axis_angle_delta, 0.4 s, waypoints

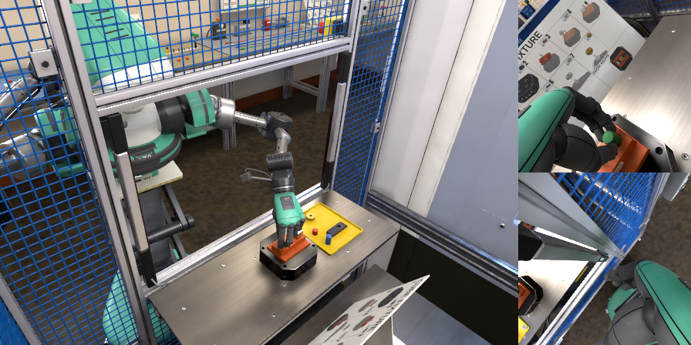R 281 -107 378, 18 79 -58, 35 -60 -72, 96, tips 15 -12 123, 21 106 124, 4 106 125, -13 107 122, -28 104 102. L 547 222 98, 4 -4 -100, -93 36 -5, 8, tips 14 -34 125, 24 -59 126, 6 -56 125, -10 -43 56, -22 -42 51. Base. Camera 1100 -258 821, -67 48 -56, 57 82 2

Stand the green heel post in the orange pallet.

right position: 0.0 0.0 0.0
left position: 0.1 0.0 -0.2; gripper: 0.0; thumb: 0.4 -1.8 -0.6; index: -0.3 1.5 -0.6; middle: 0.0 0.3 -0.1; ring: 0.0 0.0 0.0; little: 0.0 0.0 0.0
base: 0.0 0.0 0.0
